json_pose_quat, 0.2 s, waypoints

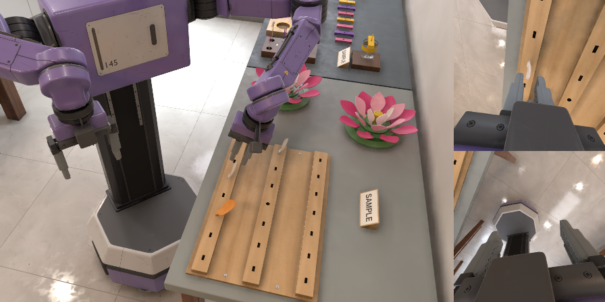R 421 -212 233, 0 0 -100, 0 -100 0, 94. L 452 127 97, -19 -19 -96, 68 68 -27, 20. Base. Camera 1058 -286 840, -60 37 -70, 52 85 1
{"right": {"position": [0.421, -0.212, 0.233], "rotation": [0.000, -1.000, 0.000, 0.000], "gripper": 0.094}, "left": {"position": [0.452, 0.127, 0.097], "rotation": [0.051, -0.379, -0.915, 0.125], "gripper": 0.020}, "base": [0.000, 0.000, 0.000]}

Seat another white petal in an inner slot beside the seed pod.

{"left": {"position": [0.451, 0.125, 0.090]}, "base": [0.000, 0.000, -0.001]}
